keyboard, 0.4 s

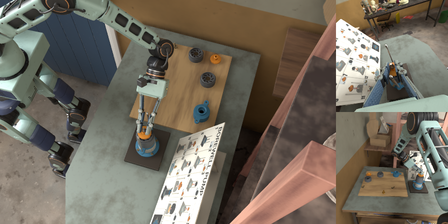R -104 1068 473, -22 62 -75, -96 1 29, 18. Base. Camera 2054, -2 89 45, 100 2 0

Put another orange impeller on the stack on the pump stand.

> f18 x6
